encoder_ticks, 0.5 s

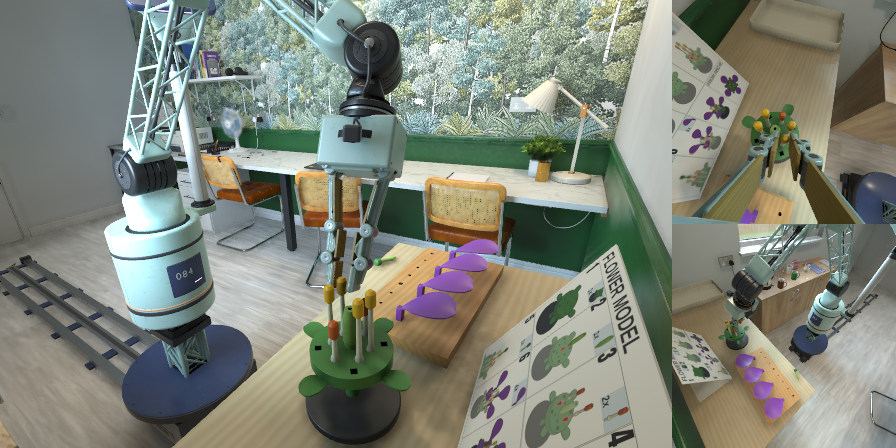R joints 1 36 91 -31 53 99, 874 -157 222, 6 -41 -91, -99 -15 0, 20. Torso joints 31. Camera 1133 -546 493, -53 76 -37, 83 56 -4
2061,2460,3080,1695,2652,3172,20,31

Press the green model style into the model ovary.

2032,2403,3100,1832,2674,3176,38,31
